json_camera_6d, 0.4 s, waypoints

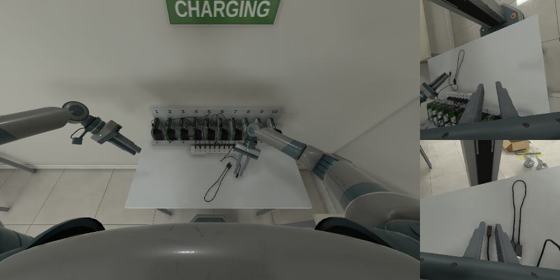R 161 184 800, -27 91 31, -88 -36 30, 24. L -353 52 670, 55 58 60, -83 31 46, 28. Base. Head 0 56. Camera 805, 0 -56 -83
{"right": {"position": [0.161, 0.184, 0.800], "rotation": [-0.383, 0.188, -0.904, -0.883, -0.363, 0.298], "gripper": 0.024}, "left": {"position": [-0.353, 0.052, 0.670], "rotation": [-0.080, 0.750, -0.657, -0.834, 0.311, 0.457], "gripper": 0.028}, "base": [0.000, 0.000, 0.000], "head": [-0.002, 0.977]}

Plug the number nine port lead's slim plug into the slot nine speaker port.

{"right": {"position": [0.163, 0.196, 0.819], "rotation": [-0.327, 0.131, -0.936, -0.891, -0.374, 0.259], "gripper": 0.000}, "left": {"position": [-0.353, 0.052, 0.670], "rotation": [-0.080, 0.749, -0.657, -0.834, 0.311, 0.456], "gripper": 0.028}, "base": [0.000, 0.000, 0.000], "head": [-0.001, 0.976]}
